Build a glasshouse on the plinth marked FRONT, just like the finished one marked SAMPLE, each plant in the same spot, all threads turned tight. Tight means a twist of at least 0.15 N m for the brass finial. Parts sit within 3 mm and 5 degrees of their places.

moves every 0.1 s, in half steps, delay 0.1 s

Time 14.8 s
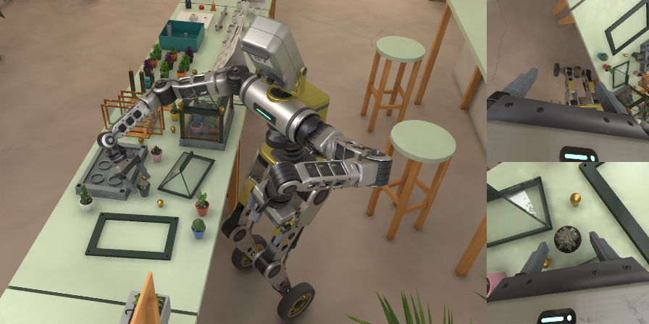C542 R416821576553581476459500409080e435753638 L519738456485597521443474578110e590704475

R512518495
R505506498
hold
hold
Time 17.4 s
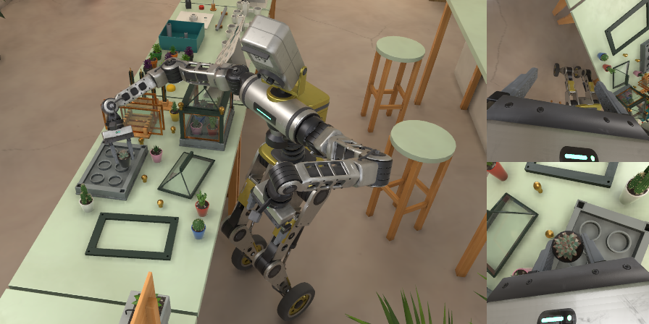C542 R394808600521581445407500463050e441745665 L519738456485597521443474578110e590704475

R423502592500556500500
R427506589500552500500
R442514575500542500500
R457520556500530500500e503498502
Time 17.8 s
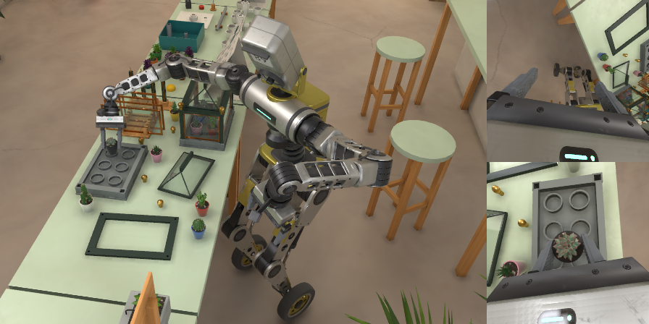C542 R378808619498581441400500504050e445744672 L519738456485597521443474578110e590704475

R475522536502518501500
R488518516501508503500
R497512505
R500502500500502500500
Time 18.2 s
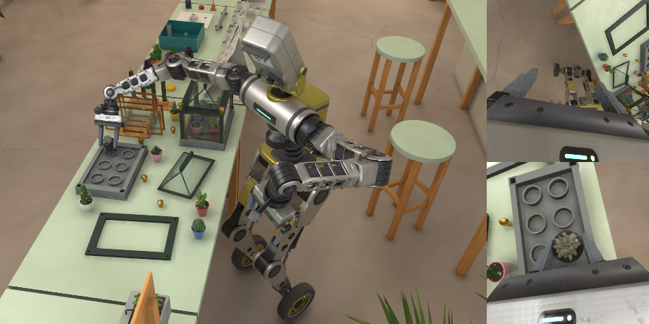C542 R373813626490581442401500516050e445745672 L519738456485597521443474578110e590704475

R501500498
R500500500
hold
hold
R503500499
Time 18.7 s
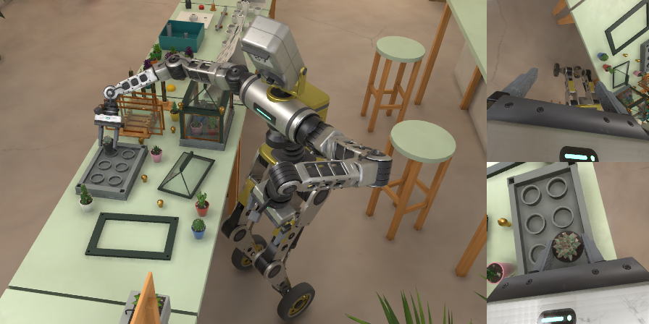C542 R373813626490581442401500516050e445745672 L519738456485597521443474578110e590704475

R506500501
R507502504
R507504504
R506506501
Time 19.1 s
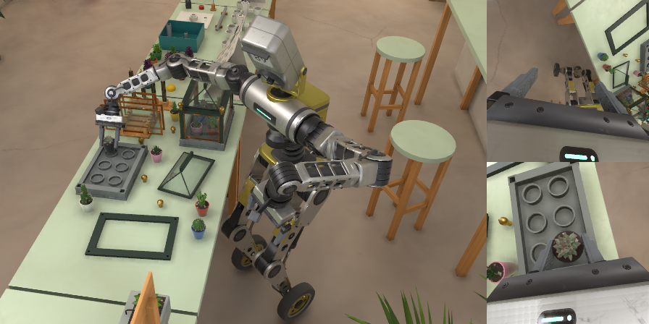C542 R374813626490581442401500516050e446745673 L519738456485597521443474578110e590704475

R503508499
R500510500
R500510500
R500510500
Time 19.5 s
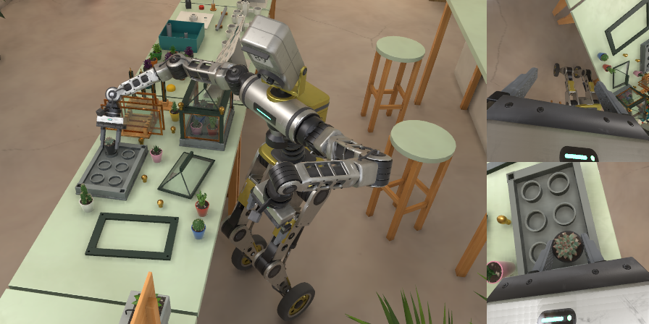C542 R375815626490581442401500516050e446745673 L519738456485597521443474578110e590704475

R500510500
R500510500
R500508500
R500504500
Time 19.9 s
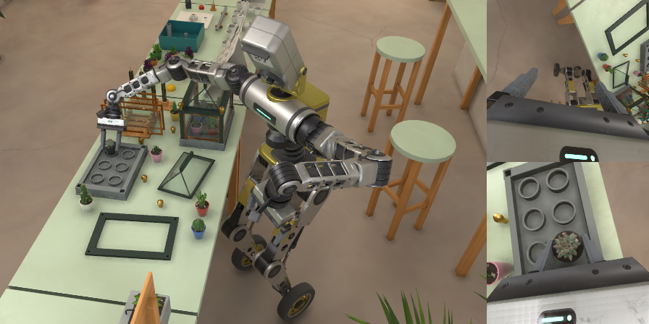C542 R375818626490581442401500516050e446746672 L519738456485597521443474578110e590704475

R500502500
hold
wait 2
R500500500500500500514
hold
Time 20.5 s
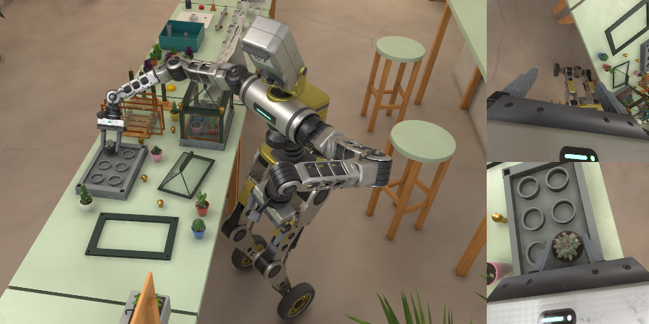C542 R375818626490581442401500516050e446746672 L519738456485597521443474578110e590704475

hold
hold
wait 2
R500492500
R500482500
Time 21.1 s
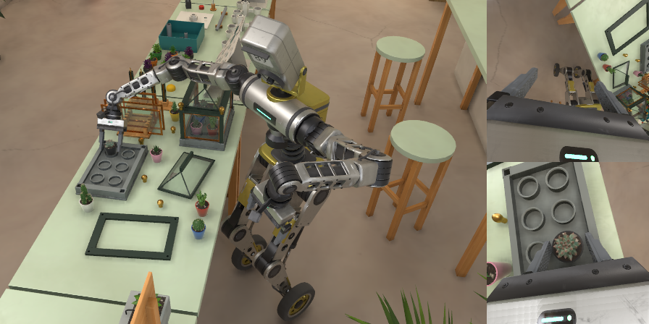C542 R375818626490581442401500516064e446746672 L519738456485597521443474578110e590704475

R502466501
R502452501
R500438500
R503430499500496500500
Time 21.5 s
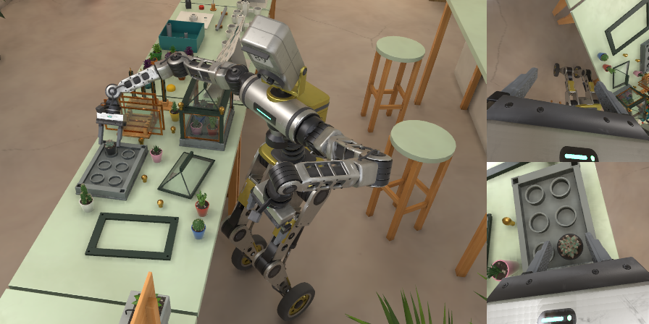C542 R375810626490581442401500516064e447744674 L519738456485597521443474578110e590704475

R518438496500486500500
R537456496500474500516
R563484494500454500500
R589508497500436500500
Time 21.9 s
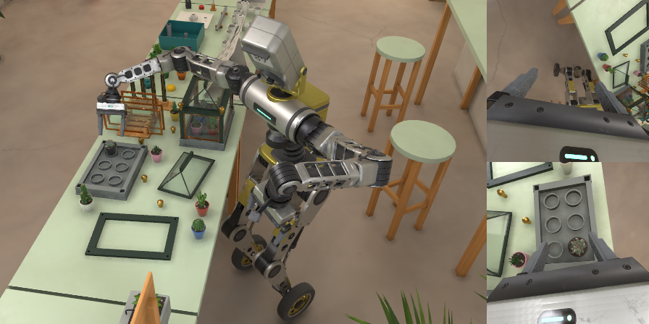C542 R381798626498581441400499502080e449739678 L519738456485597521443474578110e590704475

R605528504499424497500
R610538516499418497500
R599540524500422500500
R582536530500432500500
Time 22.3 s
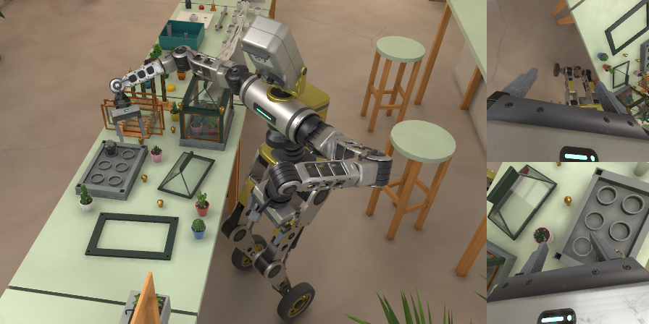C542 R403804627531581450415500447080e451740680 L519738456485597521443474578110e590704475

R557528525501450498500
R534518517501470498500
R515508506501486498500
R505502503
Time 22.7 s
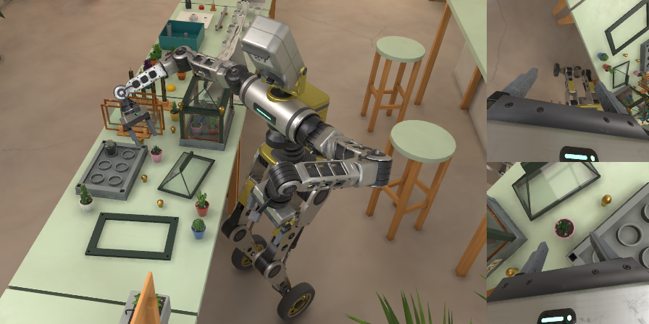C542 R414809632545581463436500423080e452741680 L519738456485597521443474578110e590704475

hold
hold
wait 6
R506508497
R515516490
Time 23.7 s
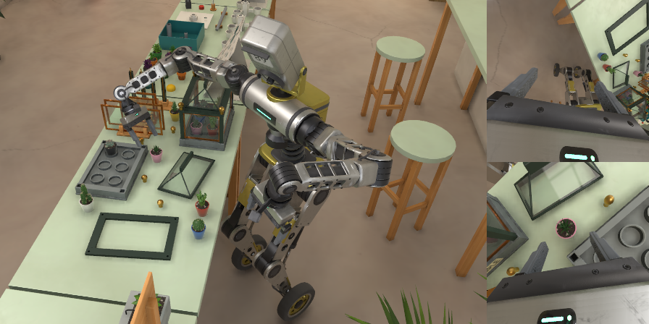C542 R414809632546581463437500423080e451741680 L519738456485597521443474578110e590704475

R528532483
R533546477
R533552477
R528548479
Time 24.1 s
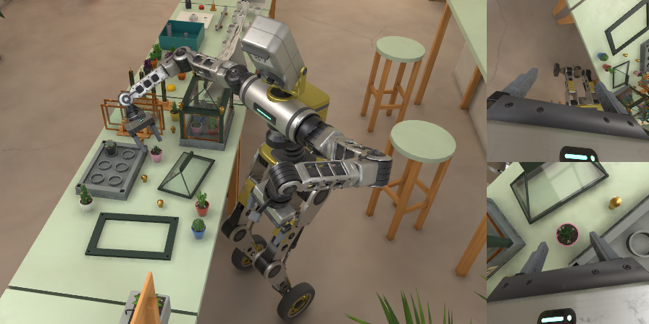C542 R420816629546581463437500423080e452742681 L519738456485597521443474578110e590704475

R518532485499500502500
R509518492
hold
hold
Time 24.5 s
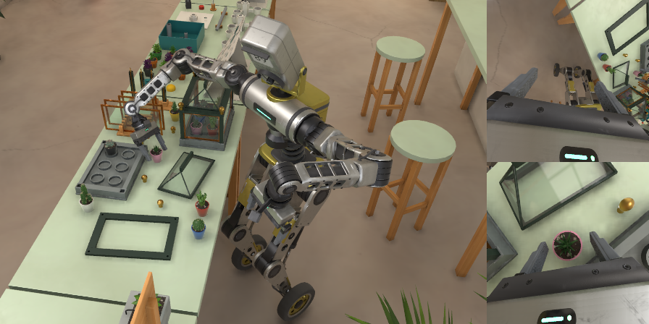C542 R424823625545581463437500423080e452743680 L519738456485597521443474578110e590704475

R500500500500500500460
R500500500500500500460
R500500500500500500460
R500500500500500500490
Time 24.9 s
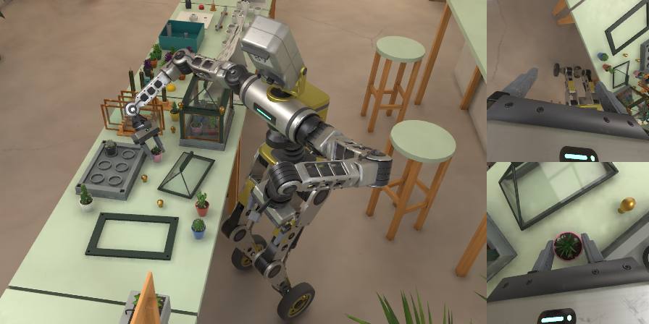C542 R424824625545581463437500423050e452743680 L519738456485597521443474578110e590704475

R500500500500500500490
R500500500500500500490
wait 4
R500492500
R498482499
R494468494500504500500
R487456483500510500500
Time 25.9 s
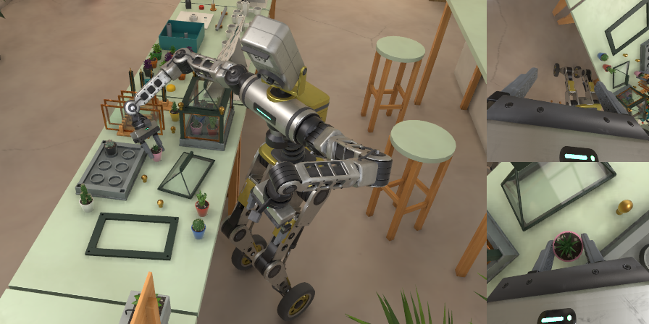C542 R424821625545581463436500423050e452743681 L519738456485597521443474578110e590704475

R471450463500522500500
R453452446498534499500e488494489
R434460430498546499500e483494481
R420472423500556500500
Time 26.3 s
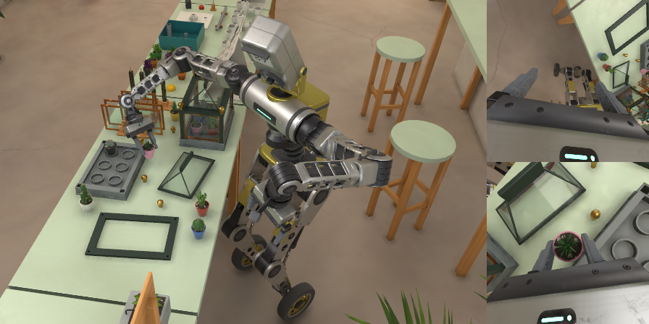C542 R416811616537581454422500437050e451741680 L519738456485597521443474578110e590704475

R411482422500560500500
R404490425499562502500
R399496431499564502500
R395500438501566503500
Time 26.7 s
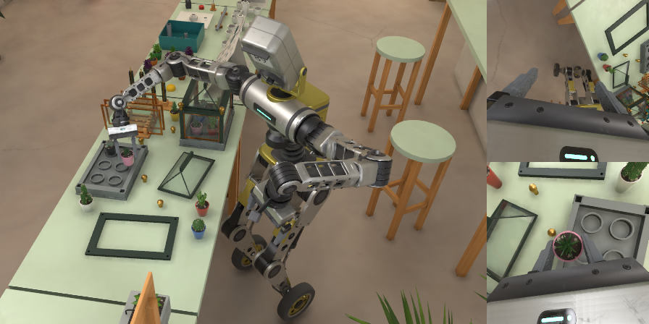C542 R396807599513581443403500478050e446743673 L519738456485597521443474578110e590705475

R394502447502566501500
R397506458500564500500
R414514470499554502500
R436522480501542503500
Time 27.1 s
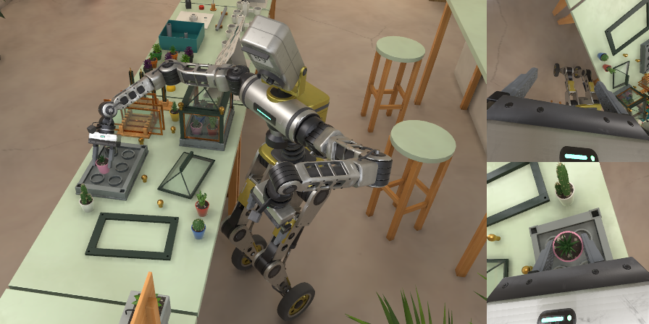C542 R374808588486581443403501525050e439745661 L519738456485597521443474578110e590705475

R460522489501526503500
R481518496501512503500
R495514502
hold
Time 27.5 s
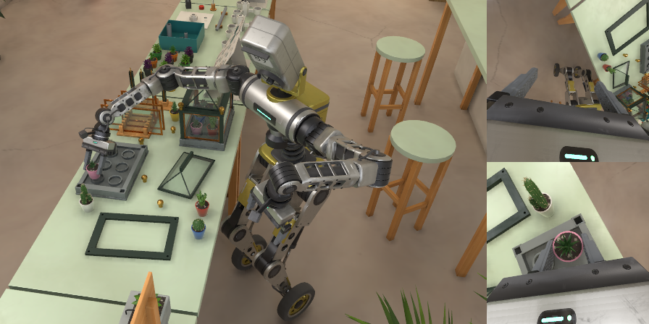C542 R366812586475581446409499541050e437747655 L519738456485597521443474578110e590705475

hold
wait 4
R502500501
hold
hold
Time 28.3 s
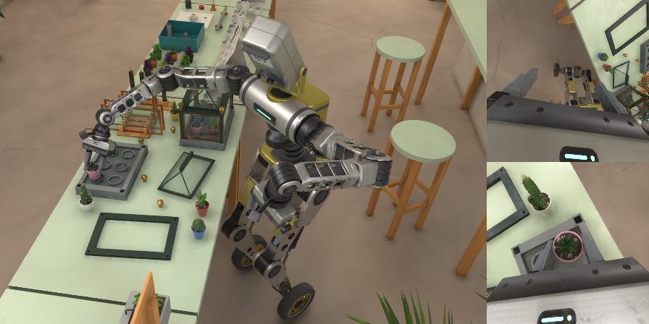C542 R366813586475581447409499541050e437747654 L519738456485597521443474578110e590705475

hold
R502498501
R505498503
R507500504
R507502504
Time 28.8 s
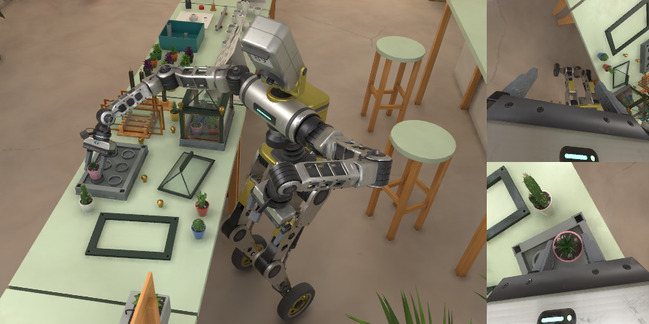C542 R367813587475581447409499541050e437747655 L519738456485597521443474578110e590705475

R505506503
R502508501
R500508500
R500508500
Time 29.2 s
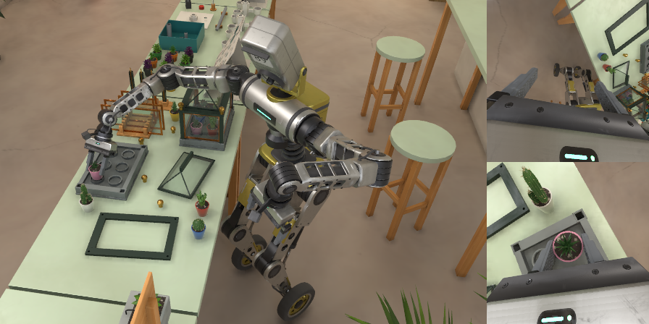C542 R368814587476581447409499541050e438747656 L519738456485597521443474578110e590705475

R500510500
R500510500
R500510500
R500508500
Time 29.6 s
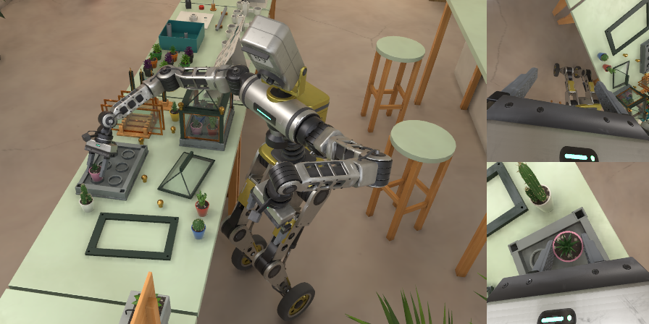C542 R368816587476581447409499541050e438748656 L519738456485597521443474578110e590705475

R500506500
hold
hold
R500504500500500500514
hold
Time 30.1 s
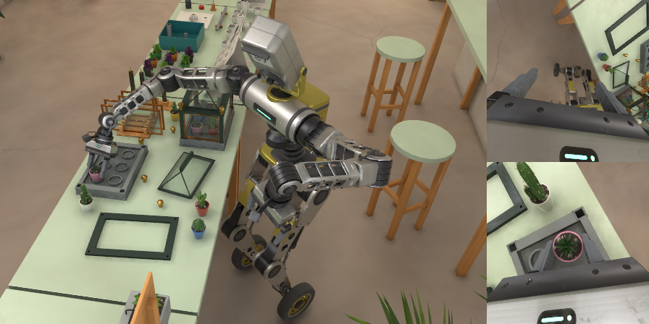C542 R368817587476581446409499541050e438749655 L519738456485597521443474578110e590705475

hold
hold
R500498500
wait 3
R500492500
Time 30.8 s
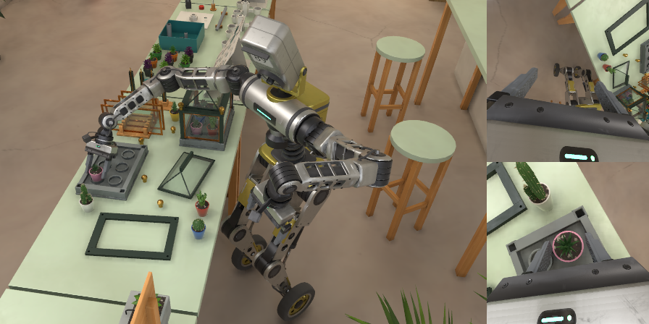C542 R368817587476581446409499541064e438749655 L519738456485597521443474578110e590705475

R500480500
R500462500
R500446500
R501430498e498464512
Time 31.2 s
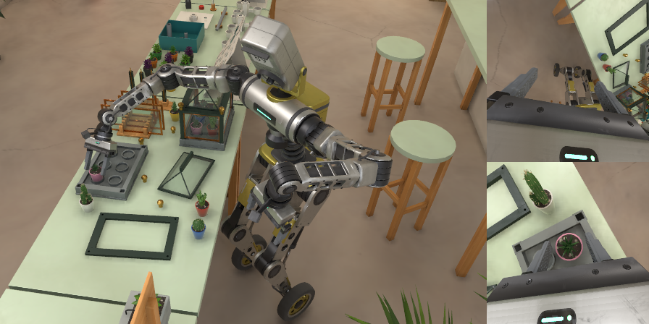C542 R368811587475581446409499541064e438747656 L519738456485597521443474578110e590705475

R507424495501498498500
R523430483501490498500
R544446467503482499516
R566470448505472498500
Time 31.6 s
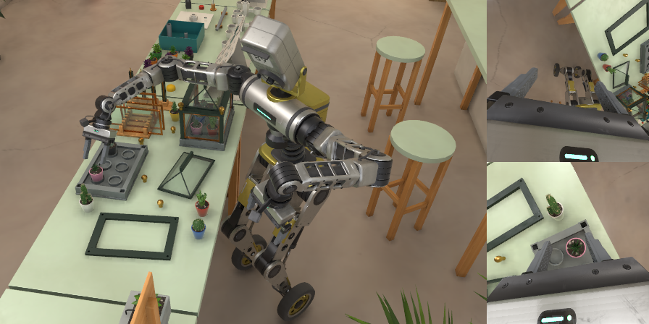C542 R372796585478581446407499536067e438740660 L519738456485597521443474578110e590704475

R587492435505462498500
R600506428505456498500
R607512427506454497500
R609514428508452498500
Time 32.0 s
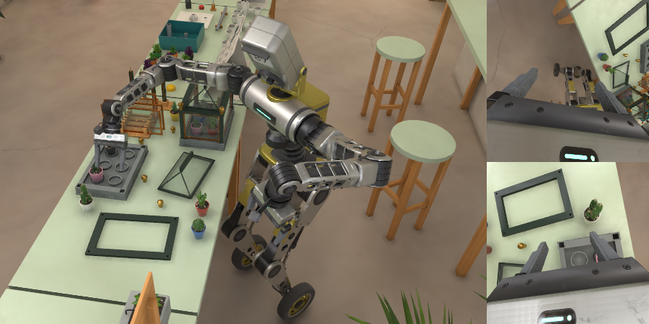C542 R391795570495584446400499508080e437739658 L519738456485597521443474578110e590704475

R610514431507450499500e488498461
R611514434506448501500
R612512437508446502500
R612514439508444502500
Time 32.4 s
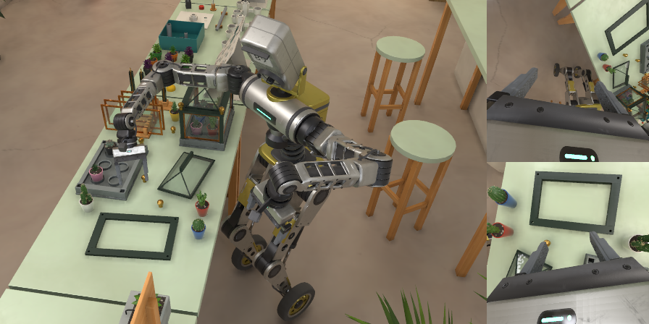C542 R415798555514587453405499470080e434739649 L519738456485597521443474578110e590704475

R610516440507442504500
R610516440509438505500
R610516440508436507500
R606518438508432507500e507500389
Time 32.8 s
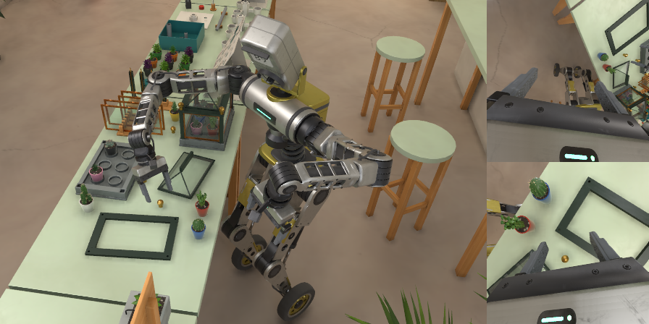C542 R440801542529590469428500430080e432741633 L519738456485597521443474578110e590704475

R600518437507432508500
R586518441504436509500
R570520450502446508500
R545516466502464505500
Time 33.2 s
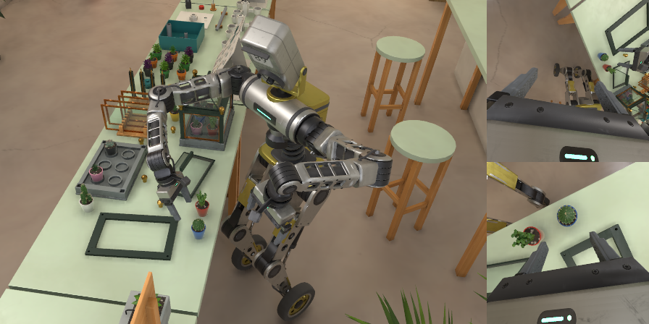C542 R460805529534593489470500405080e436742608 L519738456485597521443474578110e590704475

R525510480501480503500
R511506492500490500500
hold
hold
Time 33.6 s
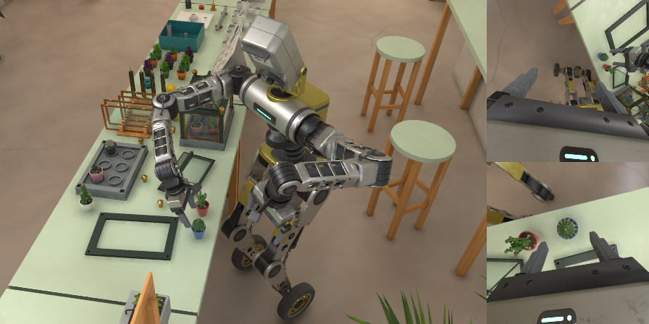C542 R465807525534594495485500401080e440743598 L519738456485597521443474578110e590704475

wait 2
R504508497
R511520497
R520542497
R524556498
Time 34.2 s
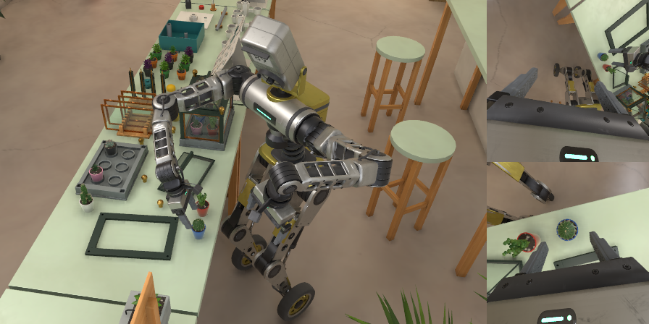C542 R467809525534594495484500401080e440745598 L519738456485597521443474578110e590704475

R523560497
R520552497
R513536498
R505520498
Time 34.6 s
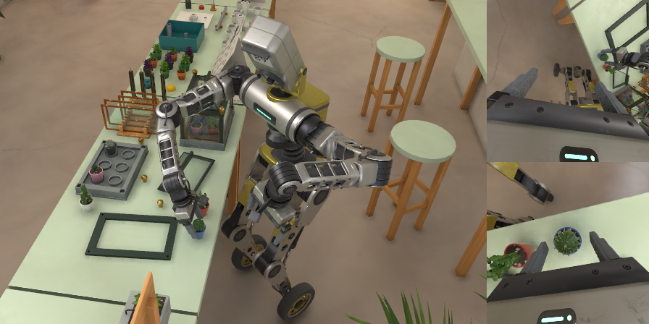C542 R471821524534594495484500401080e443751596 L519738456485597521443474578110e590704475

R503508499
hold
hold
hold
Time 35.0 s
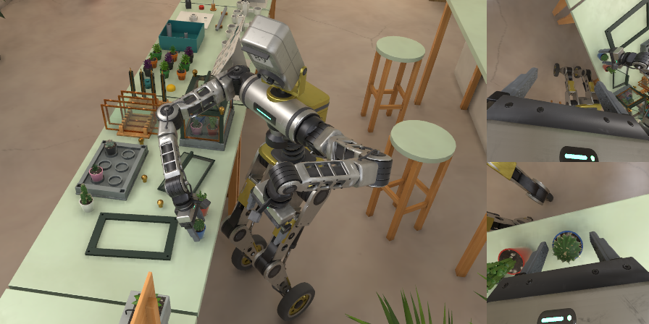C542 R472824524534594495484500401080e443753595 L519738456485597521443474578110e590704475

R500500500500500500460
R500500500500500500460
R500500500500500500460
R500500500500500500490
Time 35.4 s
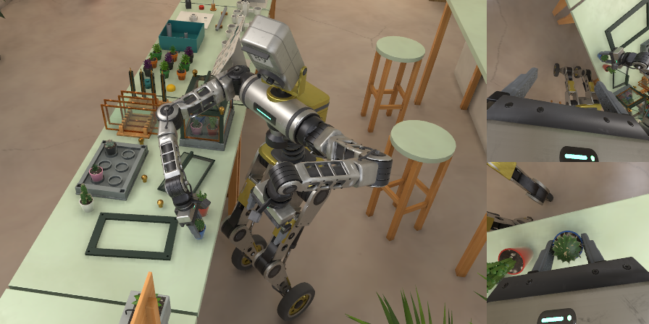C542 R472824524534594495484500401050e443753595 L519738456485597521443474578110e590704475

R500500500500500500490
R500500500500500500490
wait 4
R500492500
R497482501500502500500
R490468506500508500500
R479458513500514500500
R459456528500528500500
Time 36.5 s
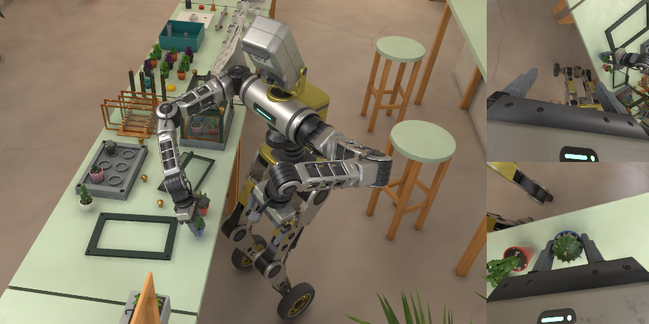C542 R472820524534594494482500402050e442751597 L519738456485597521443474578110e590704475

R439460544500544500500
R418468555498554499500
R407474563500560500500
R404476565501562498500e480474597
